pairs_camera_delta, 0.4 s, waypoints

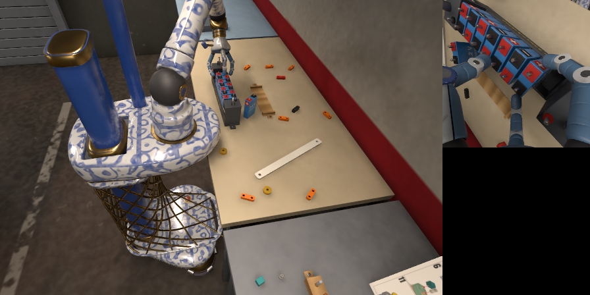R 7 -341 1157, 9 97 20, -18 -19 97, 77, tips 0 -46 146, 40 24 146, -40 23 146. Base. Camera 1607, 3 -66 -75

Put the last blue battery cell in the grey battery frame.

position x=+7 y=-29 z=-42 rotation rx=+3.1 ry=+6.1 rz=+3.1 grip=+3 thumb thumb_x=+0 thumb_y=-2 thumb_z=+0 index index_x=+0 index_y=+0 index_z=+0 middle middle_x=-1 middle_y=+1 middle_z=+0 | base forward=+0 left=+0 turn_left=+0.0
